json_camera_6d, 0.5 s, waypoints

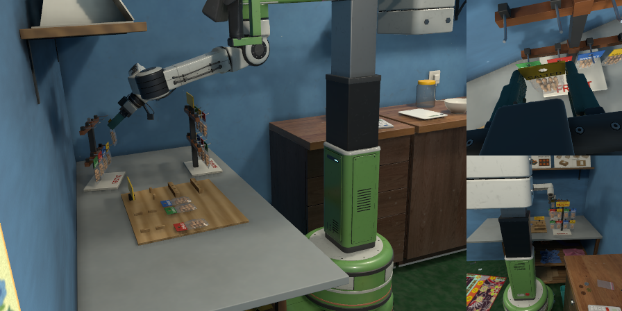R -486 -129 1844, -72 68 15, -7 -29 95, 51. Base. Camera 1459, -6 -96 -29
{"arm": {"position": [-0.486, -0.129, 1.844], "rotation": [-0.690, -0.676, -0.260, -0.073, -0.293, 0.953], "gripper": 0.051}, "base": [0.000, 0.000, 0.000]}

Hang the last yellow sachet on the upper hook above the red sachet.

{"arm": {"position": [-0.518, -0.136, 1.869], "rotation": [-0.620, -0.743, -0.251, -0.051, -0.281, 0.958], "gripper": 0.050}, "base": [0.000, 0.000, 0.000]}
